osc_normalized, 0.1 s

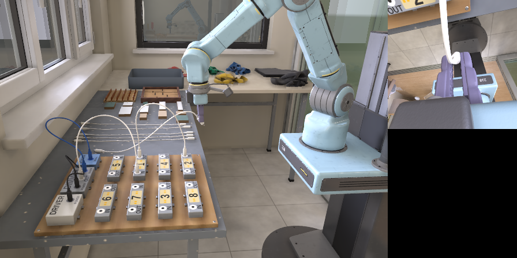R 519 38 166, -8 0 -100, 2 -100 0, 10. Camera 641 968 500, -10 -92 -37, -99 10 2

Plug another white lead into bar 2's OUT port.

[0.043, 0.098, -0.013, 0.000, -0.175, 0.000, 0.99]
